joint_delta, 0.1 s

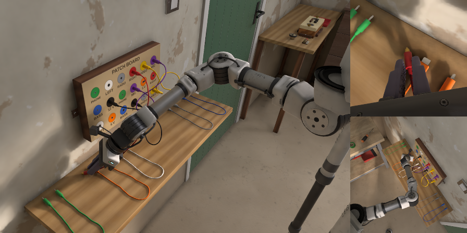R joints 31 89 -109 92 -123 38 -132, 885 204 864, 56 35 -75, 53 -84 1, 12. Torso joints 687. Base. Camera 417 737 1608, 26 -75 -61, -93 -36 5

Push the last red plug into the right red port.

R498501499499510500496488 B500500500
